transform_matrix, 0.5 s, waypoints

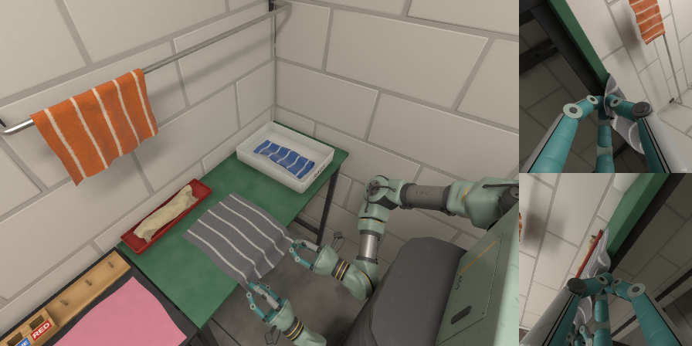R 481 -74 808, 100 3 0, 0 0 -100, 2, tips 0 3 144, -10 9 141, -10 -2 146. L 503 116 784, 92 -2 39, -39 1 92, 0, tips 0 8 148, 5 -4 148, -5 -5 148. Base. Camera 260 355 1625, 44 -54 -72, -79 -61 -3
right matrix: 0.030 0.000 1.000 0.481 -1.000 0.000 0.030 -0.074 0.000 -1.000 0.000 0.808; gripper: 0.002; thumb: 0.000 0.003 0.144; index: -0.010 0.009 0.141; middle: -0.010 -0.002 0.146
left matrix: 0.026 -0.392 0.920 0.503 1.000 0.009 -0.024 0.116 0.001 0.920 0.392 0.784; gripper: 0.000; thumb: 0.000 0.008 0.148; index: 0.005 -0.004 0.148; middle: -0.005 -0.005 0.148
base: 0.000 0.000 0.000

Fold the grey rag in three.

right matrix: 0.030 0.004 1.000 0.482 -1.000 0.000 0.030 -0.075 0.000 -1.000 0.004 0.809; gripper: 0.044; thumb: 0.000 0.027 0.125; index: -0.029 -0.016 0.118; middle: 0.027 -0.015 0.118
left matrix: 0.022 -0.392 0.920 0.503 1.000 0.008 -0.021 0.116 0.001 0.920 0.392 0.784; gripper: 0.053; thumb: 0.000 -0.028 0.121; index: -0.032 0.019 0.107; middle: 0.033 0.020 0.106
